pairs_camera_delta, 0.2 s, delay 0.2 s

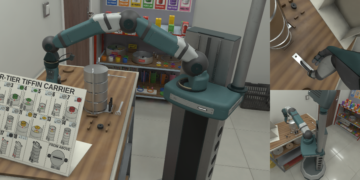R -372 -2 1369, 1 45 89, -20 87 -44, 29, tips 15 25 124, 21 68 125, 4 69 125. Base. Camera 1620, 6 -89 -45

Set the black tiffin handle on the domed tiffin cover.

position x=+1 y=+17 z=+31 rotation rx=-0.2 ry=+2.1 rz=+0.9 thumb thumb_x=+0 thumb_y=+0 thumb_z=+0 index index_x=+0 index_y=+0 index_z=+0 middle middle_x=+0 middle_y=+0 middle_z=+0
